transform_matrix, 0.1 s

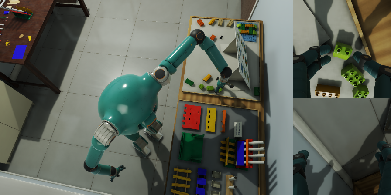R 73 -418 340, 0 -1 -100, 1 100 -1, 126, tips 0 -75 146, 12 74 147, -12 74 147. L 350 543 808, 1 0 -100, 1 -100 1, 43, tips 0 30 145, 12 -29 147, -12 -30 146. Base. Camera 520 -249 2304, -33 25 -91, 76 65 -10
right matrix: -1.000 0.006 0.000 0.073 0.006 1.000 -0.006 -0.418 0.000 -0.006 -1.000 0.340; gripper: 0.126; thumb: 0.000 -0.075 0.146; index: 0.012 0.074 0.147; middle: -0.012 0.074 0.147
left matrix: 1.000 0.009 0.008 0.350 0.009 -1.000 -0.005 0.543 0.008 0.005 -1.000 0.808; gripper: 0.043; thumb: 0.000 0.030 0.145; index: 0.012 -0.029 0.147; middle: -0.012 -0.030 0.146
base: 0.000 0.000 0.000

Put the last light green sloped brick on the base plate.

right matrix: -1.000 0.006 0.000 0.073 0.006 1.000 -0.006 -0.419 0.000 -0.006 -1.000 0.340
left matrix: 1.000 0.009 0.008 0.350 0.009 -1.000 -0.005 0.542 0.008 0.005 -1.000 0.808; gripper: 0.032; thumb: 0.000 0.024 0.145; index: 0.012 -0.017 0.148; middle: -0.012 -0.030 0.147
